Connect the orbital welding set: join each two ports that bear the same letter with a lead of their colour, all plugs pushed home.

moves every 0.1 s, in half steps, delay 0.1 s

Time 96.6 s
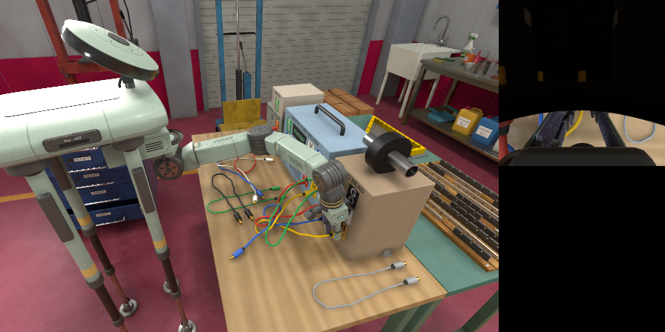C535 R569664393525596508526501404020e513622467

R504500499498500499500
R502500499
R502500499499500498500
hold
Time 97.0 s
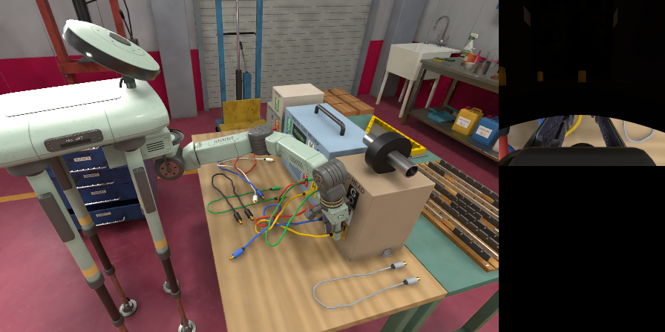C535 R569664393525597507527500404020e514622467

hold
R504500501500500500511
hold
R502502499
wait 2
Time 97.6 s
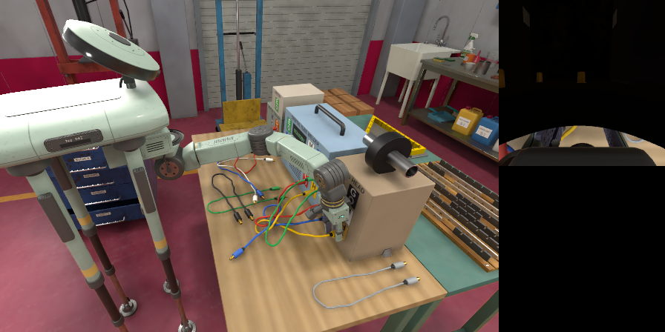C535 R570664392525597507526500404031e513622467

hold
R498488499499498502503
R493468498498498509500
R487448497494488518500
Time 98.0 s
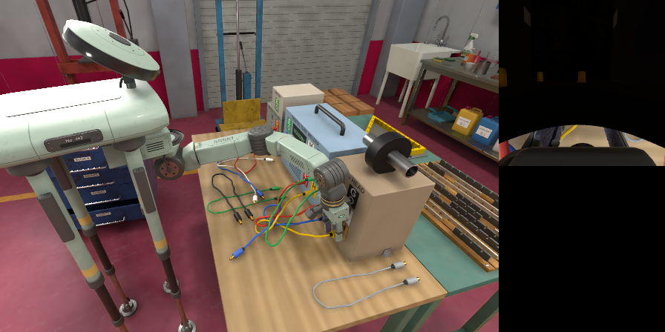C535 R569661392522597506527500404034e513621466

R483440498490472525500
R481438497488454526500e491464465
R477440498488442524500e489464474
R473440501490436515500
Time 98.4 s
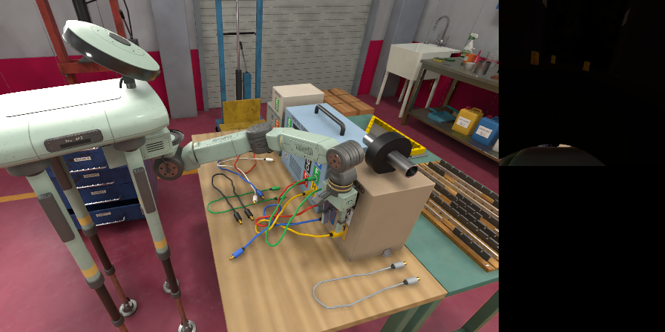C535 R565648392504600502554499416034e511615460

R467442501494434508500
R464442497499432502500
R462440496501430502500
R460446496501430502500
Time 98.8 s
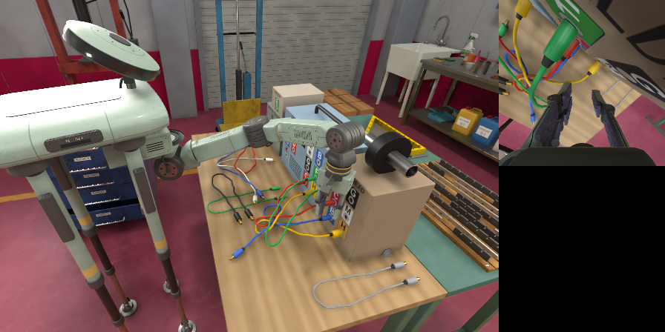C535 R558636391500600500587500451034e509608460

R455456495500432500500
R449466495500430500500
R441478495500428500500
R435490497500428500500
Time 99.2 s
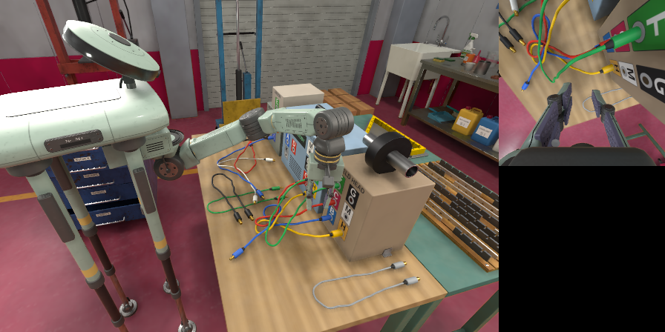C535 R547629390501600500600499499034e506602464

R432502495501430502500e497492526
R434510495501432502500e498498525
R434520495499430502500
R436526494499430502500
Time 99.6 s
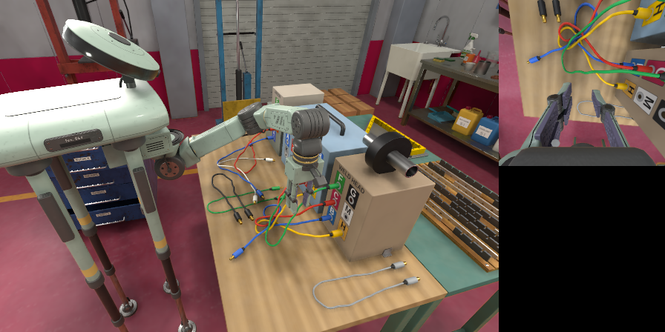C535 R533630389501600500588499547034e505600470

R436530494501430502500
R438534494501430502500e494496518
R439536496500430500500e498504517
R443540497498430501500e508520514
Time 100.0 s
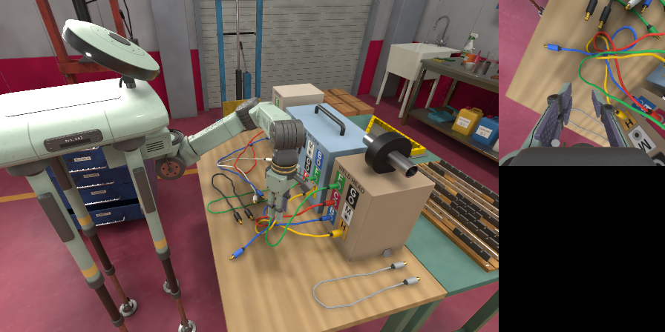C535 R520637388501600500554500584034e504599474

R449544497498430501500e509520512
R455550495499432502500e514530507
R455554495501430502500e509522504
R453556496501430502500e511524501
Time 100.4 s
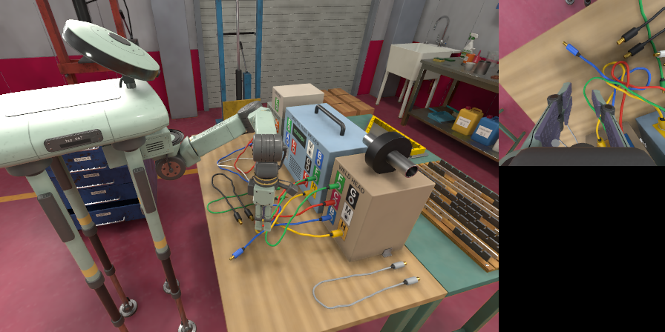C535 R510648387500600500508500600034e506604476

R453552496500428500500e511522501
R453550496498432507500e508520506
R454548498494434516500e504518515
R458550499490438523500
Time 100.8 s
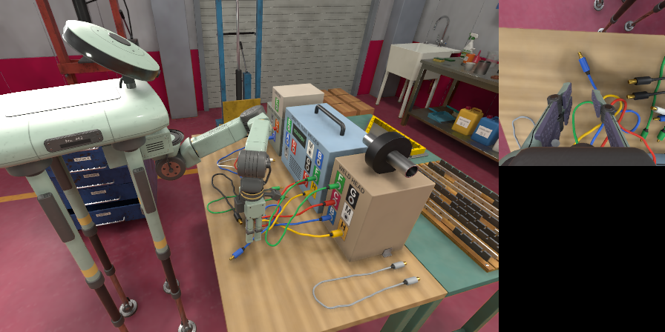C535 R500658386496600498460500592034e507608477

R467554501484446527500
R475554500484460525500
R488546501486476518500
R494532502490490511500
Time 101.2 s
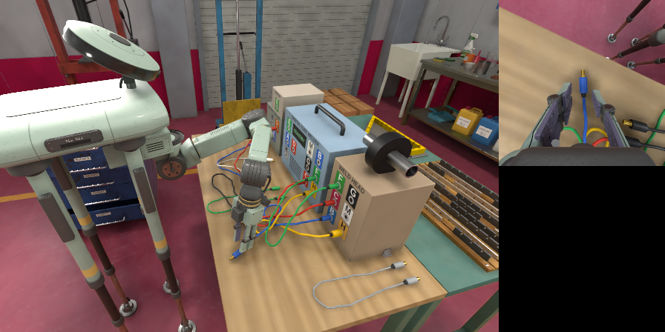C535 R495669386482597485434500575034e508616486

R498516501
hold
hold
hold
hold
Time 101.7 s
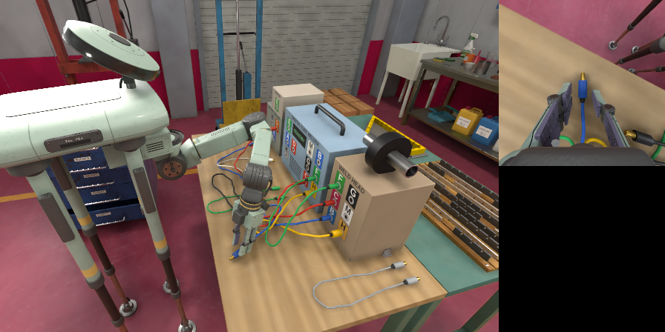C535 R494671386481597482434500575034e509618487

R498512501505500495500
R498524501510500491500
R496528499511502489500
R496522501510502489500
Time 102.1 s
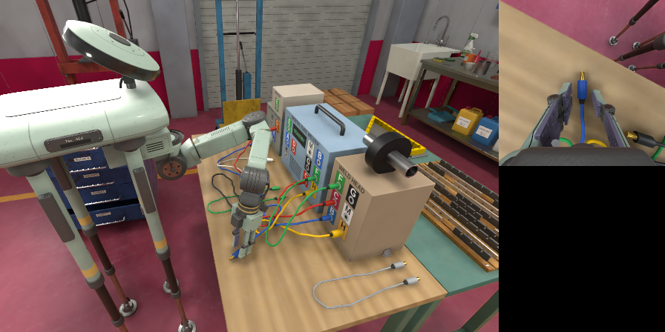C535 R494675386486598488434500575034e509615484

R496512501
R500504500
hold
R500500500500500500465
hold
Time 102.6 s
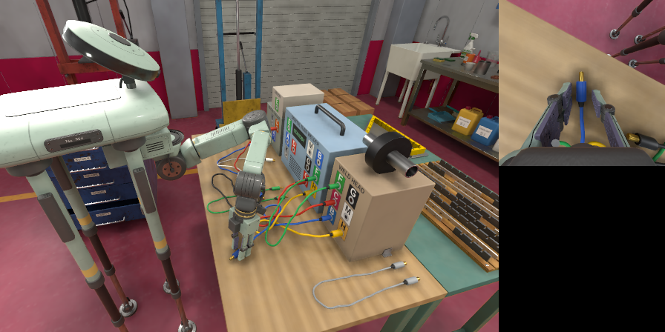C535 R494676386488599490434500576034e509614483

hold
hold
hold
hold
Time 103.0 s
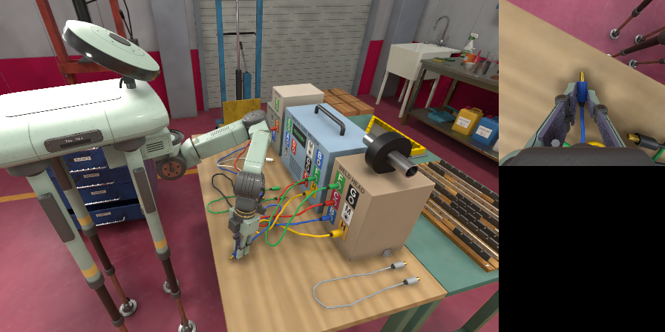C535 R493676386488599490434500576017e509614483

hold
hold
hold
hold
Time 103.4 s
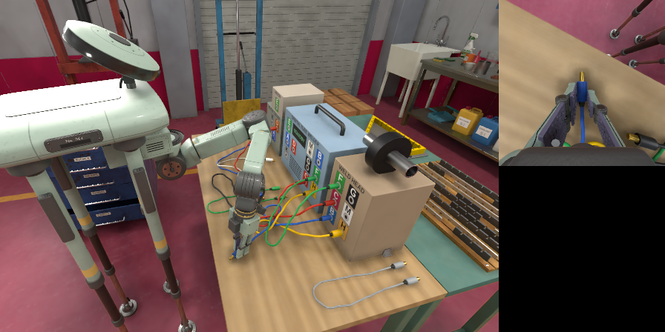C535 R493676386488599490434500576016e509614483

R502478501500504500500
R503454503500510500500e498494501
R510434508500530500500
R516430514501552502500
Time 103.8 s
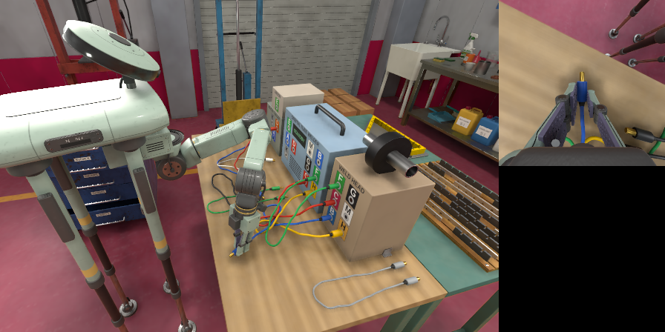C535 R494670387488599491439500579016e508613483

R521432517501564502500
R522436519500570500500
R519442518500572500500
R519442518501572502500e508508477
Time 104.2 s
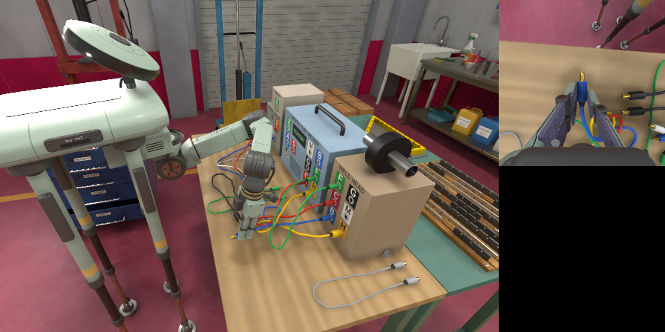C535 R498656391484599497481500598016e509614481

R522444519501570502500e501488479
R522444519500570500500e491470484
R522446521502570499500e491470484
R525448522502572499500e489466489
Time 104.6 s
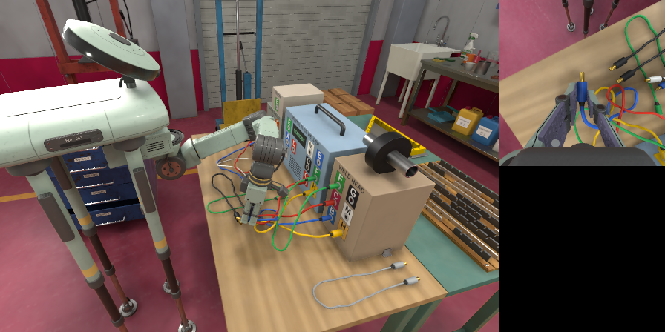C535 R502644395483598505531500595016e508610477

R530456525500570500500e488470495
R531460531500572500500e488474501
R536470536502572501500e484470510
R540476541502572499500e476458519
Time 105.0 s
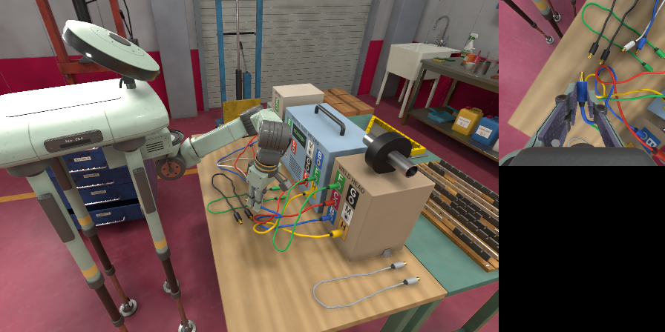C535 R508635401487598513573500568016e506604477

R542482543502572499500e474460528
R543486544500574500500e475468530
R545490544502574499500e479478530
R545492544502570499500e484488531
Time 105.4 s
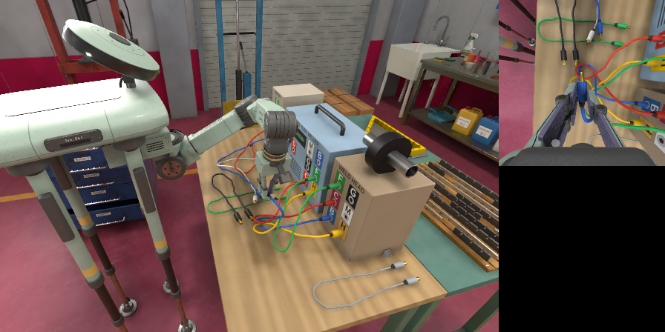C535 R517632410495598519597500523016e501598483

R543490546502572499500e486494535
R543492546502572499500e489504538
R543494546502572499500e490510540
R543492546502572499500e492516541
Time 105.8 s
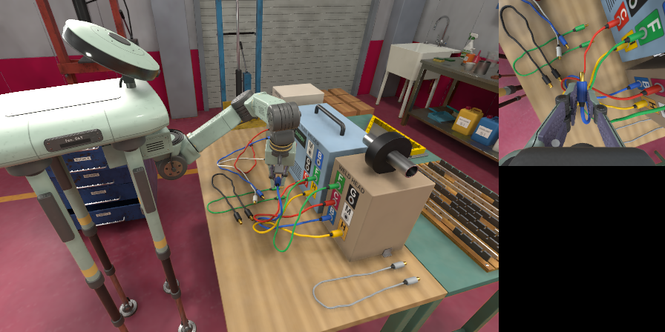C535 R526630419506598520596500472016e498598491

R543492546500570500500e495522543
R543492546500570500500e489518544
R546494548502572499500e487518545
R543492546501570498500e487520545
